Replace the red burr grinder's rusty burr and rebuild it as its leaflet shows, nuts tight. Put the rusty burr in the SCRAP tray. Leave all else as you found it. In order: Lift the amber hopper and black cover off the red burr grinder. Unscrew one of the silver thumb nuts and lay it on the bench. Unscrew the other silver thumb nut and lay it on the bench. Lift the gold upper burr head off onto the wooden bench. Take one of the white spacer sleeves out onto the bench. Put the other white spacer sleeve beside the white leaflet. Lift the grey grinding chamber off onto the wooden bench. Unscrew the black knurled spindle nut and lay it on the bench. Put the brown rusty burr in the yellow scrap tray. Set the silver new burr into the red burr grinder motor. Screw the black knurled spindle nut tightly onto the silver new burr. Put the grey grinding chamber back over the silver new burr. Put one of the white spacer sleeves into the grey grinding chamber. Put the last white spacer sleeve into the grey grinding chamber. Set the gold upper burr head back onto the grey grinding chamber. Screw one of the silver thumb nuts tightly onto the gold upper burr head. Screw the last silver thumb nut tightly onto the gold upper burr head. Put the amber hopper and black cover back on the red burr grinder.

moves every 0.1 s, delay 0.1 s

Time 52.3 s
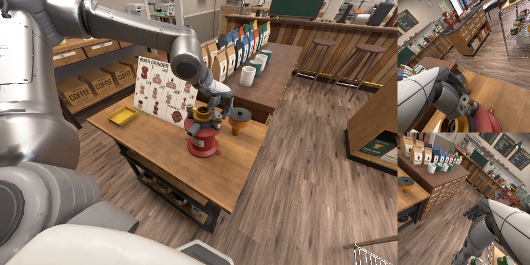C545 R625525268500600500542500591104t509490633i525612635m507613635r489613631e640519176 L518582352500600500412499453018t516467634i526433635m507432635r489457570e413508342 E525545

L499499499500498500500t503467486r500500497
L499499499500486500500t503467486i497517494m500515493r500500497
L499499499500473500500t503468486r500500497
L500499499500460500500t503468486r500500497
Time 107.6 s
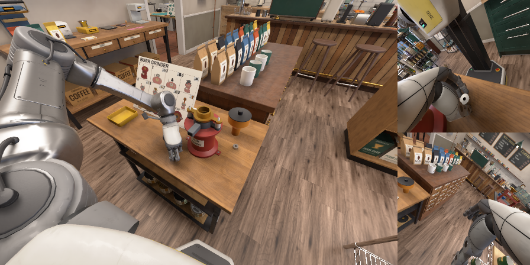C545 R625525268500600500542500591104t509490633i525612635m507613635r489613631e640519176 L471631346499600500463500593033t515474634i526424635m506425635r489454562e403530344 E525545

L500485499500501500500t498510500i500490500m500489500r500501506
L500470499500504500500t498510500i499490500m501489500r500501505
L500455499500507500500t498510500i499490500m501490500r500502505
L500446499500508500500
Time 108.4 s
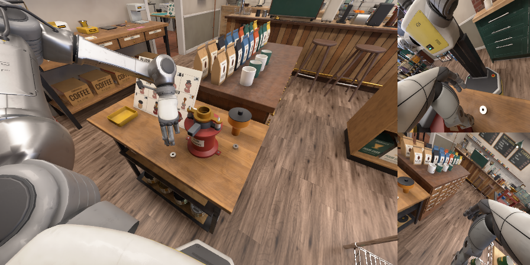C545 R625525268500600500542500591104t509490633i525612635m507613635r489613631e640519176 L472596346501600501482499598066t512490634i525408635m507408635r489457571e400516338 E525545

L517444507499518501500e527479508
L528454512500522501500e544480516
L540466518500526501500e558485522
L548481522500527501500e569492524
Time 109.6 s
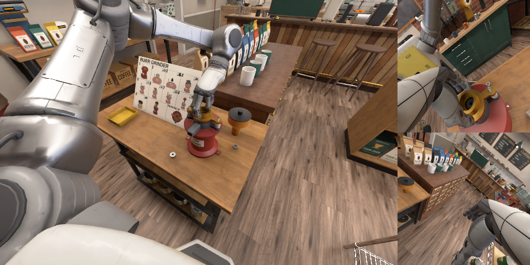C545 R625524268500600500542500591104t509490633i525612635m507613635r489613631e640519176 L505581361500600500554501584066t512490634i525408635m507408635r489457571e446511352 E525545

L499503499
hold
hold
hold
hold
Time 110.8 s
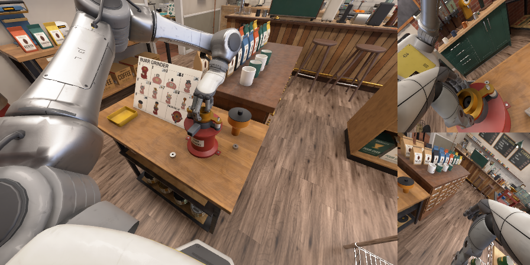C545 R625525268500600500542500591104t509490633i525612635m507613635r489613631e640519176 L505583361500600500555500584066t512490634i525409635m507409635r489457571e446513352 E525545

Li500505500m500505500
Lt501496500i500505500m500505500
Li500505500m500505500
Lt501496500i500505500m500505500
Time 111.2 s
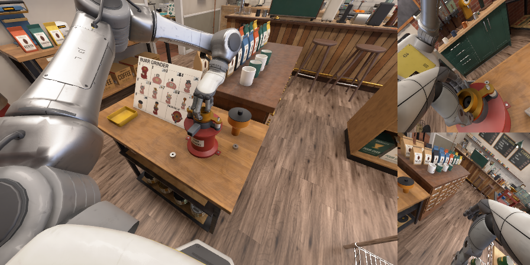C545 R625525268500600500542500591104t509490633i525612635m507613635r489613631e640519176 L505583361500600500555500584053t513485634i525416635m507416635r489457571e446513352 E525545

Lt500501500i500505500m500501500
Lt500496499i500502499m500502499
L499500500t501481497i499508499m500508498r500499498
Lt503468493i499514497m499515496r500500497
Lt503464491i498517497m499517495r500500497
Lt503464490i498520496m499519494r500500497
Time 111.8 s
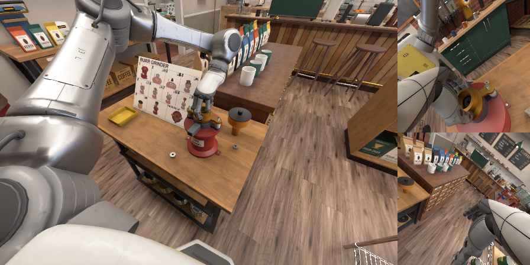C545 R625525268500600500542500591104t509490633i525612635m507613635r489613631e640519176 L505583361500600500555500584048t513482634i526418635m507418635r489457569e446513352 E525545

L498494499t503464490r500500497
L498487499t503464490r500500497
L499478499t503464490r500499497
L499470499500502500500t503464490r500499497e503486495
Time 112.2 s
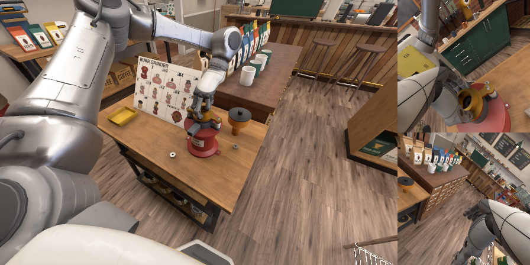C545 R625525268500600500542500591104t509490633i525612635m507613635r489613631e640519176 L504581361500600500555500584048t513482634i526419635m506418635r489457566e446512352 E525545

L501473494500506500500t503464490r500499497e506486495
L504480486500511500500t503464490r500499497e509489496
L509488473500520500500t503464490e514489495
L514492460500529500500t503464490r500499499e523479490
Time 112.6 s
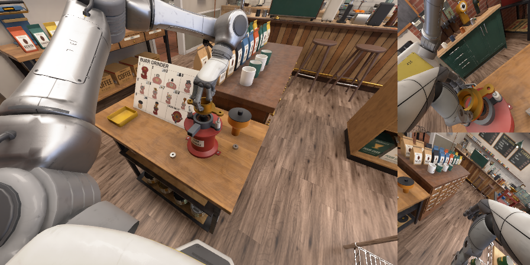C545 R625525268500600500542500591104t509490633i525612635m507613635r489613631e640520176 L506571359500600500562500578048t513482634i526419635m506419635r489455562e447506350 E525545

L517495450500535500500t503464490r500498499e530476488
L519498446500537500500t503464490e534482489
L518509447500538500500t503464490e537492492
L516522453499538500500t503464490e540502495
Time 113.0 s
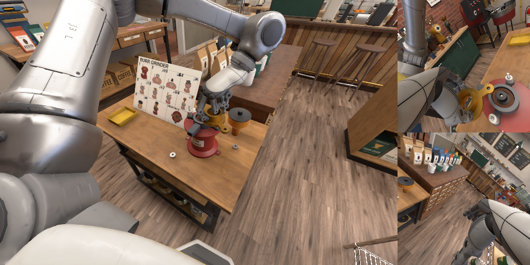C545 R625525268500600500542500591104t509490633i525612635m507613635r489613631e640519176 L514571336500600501595500532048t513482634i526419635m506419635r489453560e462497344 E525545

L511536466499533500500t502464490e538511499
L506548478499526500500t502464490e534520503
L502554489499520500500t502464490m500518495e528527506
L500555496500515499500t502464490e524531507
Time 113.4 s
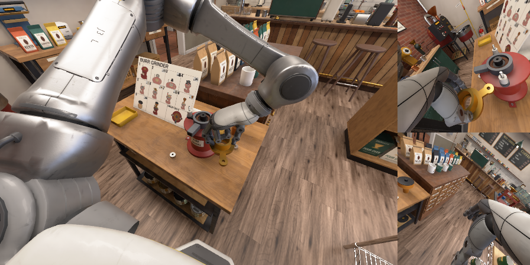C545 R625525268500600500542500591104t509490633i525612635m507613635r489613631e639519176 L519586323500600500599500489048t513482634i526419635m506419635r489453560e474501345 E525545

L499555499500513499500t502464490e521533507
L498555499500513499500t502464490e520535506
L498548499500511500500t502464490e518531504
L499538499500509500500t502464490e515526502
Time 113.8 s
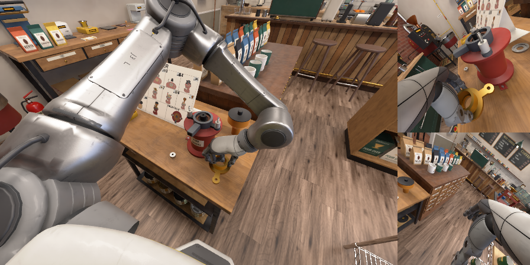C545 R625525268500600500542500591104t509490633i525612635m507613635r489613631e640519176 L519612322500600500594500467048t513482634i526419635m507419636r489453560e484516347 E525545

L499527499500505499500t502464490e510519501
L498515499t502464490
L498505500t502464490
Lt502464490
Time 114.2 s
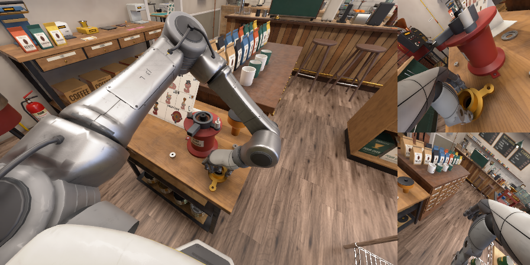C545 R624525268500600500542500591104t509490633i525612635m507613635r489613631e640519176 L519626322500600500591500459048t513483634i526419635m507419636r489453560e489525348 E525545

Lt502463490
L499499500500500500500t502463490
L499500500t501468492i498516496m500515495
Lt500487498i499507499m500507498
L499500500500499500500t500501500i500499500m500500501
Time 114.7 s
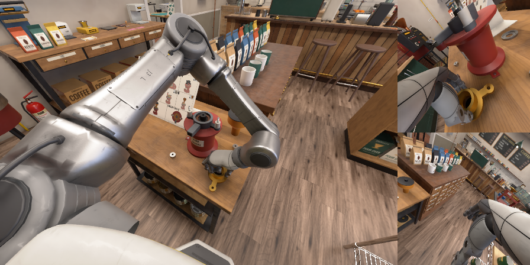C545 R625525268500600500542500591104t509490633i525612635m507613635r489613631e640519176 L519626322500600500591500459048t513483634i526419635m507419635r489453560e489525348 E525545

Lm500499500
Li500499500
Lt500499500i500499500m500499500
Lt500501500i500498500m500498500
Lt499505500i500494500m500494500r500501502
L498499499r500501505
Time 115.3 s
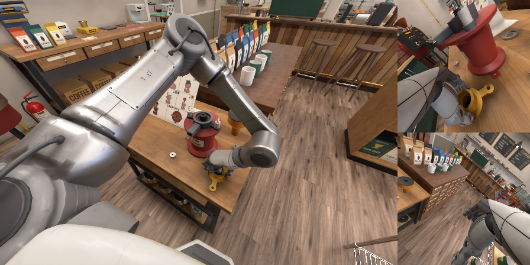C545 R625525268500600500542500591104t509490633i525612635m507613635r489613631e640519176 L519626322500600500592500460053t513485634i526416635m507416636r489453560e489525348 E525545

L498495499t500502500i500497500m500497500r500501506
L499489499t500499500r500501506
L499487500t500498500r500501505
L499487500t500498500r500502504
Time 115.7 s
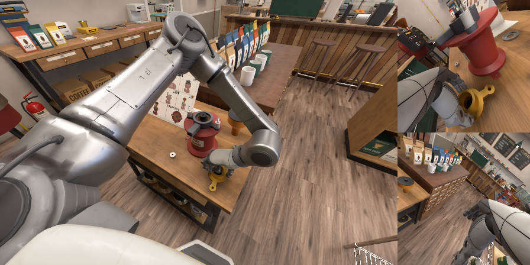C545 R625525268500600500542500591104t509490633i525612635m507613635r489613631e640519176 L519624322500600500592500460061t512489634i526411635m507411636r489454566e488524348 E525545

L499491499r500502503
hold
hold
L499491500500498500500i500501500m500502500
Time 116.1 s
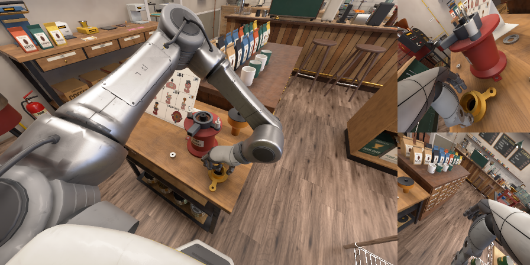C545 R625525268500600500542500591104t509490633i525612635m507613635r489613631e640519176 L519621322500600500592500460060t512487634i526411635m507411636r489457571e487521348 E525545

L498481500500495500500t501496500i500504500m500505500
L498465500500490500500t501493500i500508500m500508500
L499451500500485500500t502490500i500510500m500510499
L499442502500481500500t502489500i500511500m500506499e478468495
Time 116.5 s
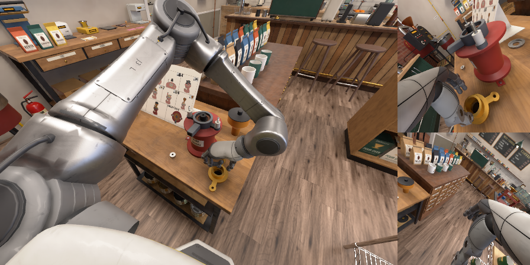C545 R625525268500600500542500591104t509490633i525612635m507613635r489613631e640519176 L519609322500600500596500471049t513482634i526417636m507418636r489457571e481513347 E525545

L498439506500477500500i500505500m500506500e475468494
L499440514500471500500t500497500i500504500m500505500e472473495
L498445523500465500500t500501500m499500500e472481497
L498461536499459500500t500492498i499506499m500503499r500500499e473494503
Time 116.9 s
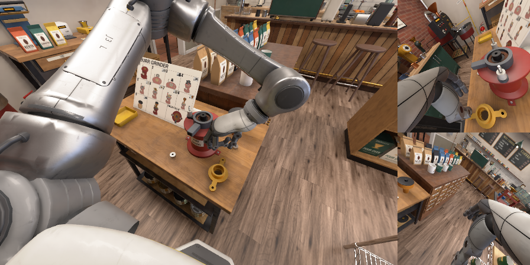C545 R625525268500600500542500591104t509490633i525612635m507613635r489613631e640519176 L519586326500600500600500503032t515474634i526425636m507425635r489457571e472502346 E525545

L498477546499455500500t500499500i500501500m500501500r500500501e477505507
L497492550500455500500t500497500i500501500m500502500r500499500
L497503547501459500500t500502501i500498501r500500501
L497512532501471500500i500498500
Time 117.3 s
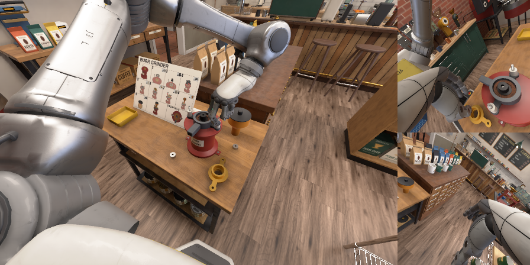C545 R625525268500600500542500591104t509490633i525612635m507613635r489613631e640519176 L519574344500600500578500562028t515471634i525428635m507426635r489457571e461502348 E525545

L498517516500483500500
L499523506501491500500
L498527502501496500500
L498524500
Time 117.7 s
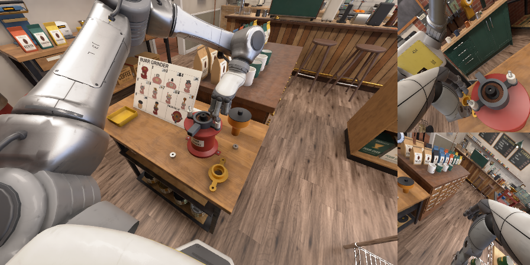C545 R625525268500600500542500591104t509490633i525612635m507613635r489613631e640519176 L519583353499600500555500584029t515472634i525426635m507427635r489457572e459511352 E525545

L498518499
L499509499
hold
hold
